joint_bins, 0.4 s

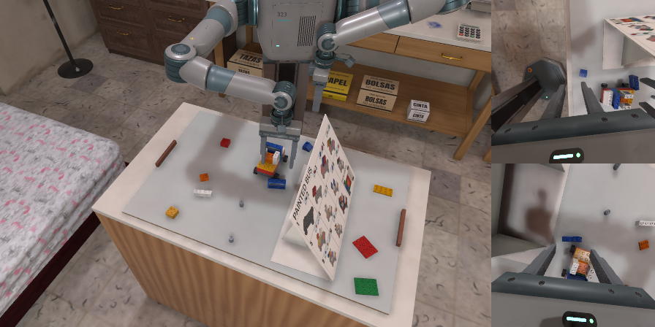R joints 93 25 -97 99 -96 83 87, 635 -89 978, 13 -3 -99, -22 -98 0, 86. L joints 122 22 -113 129 -72 65 171, 425 63 1060, 0 0 -100, 96 -28 0, 41. Torso joints 737. Base. Camera 1431 -173 1876, -66 -2 -75, -1 100 -2

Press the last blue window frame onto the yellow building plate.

122 128 124 130 113 120 121 171 128 128 128 128 128 128 128 81 128 128 128 128
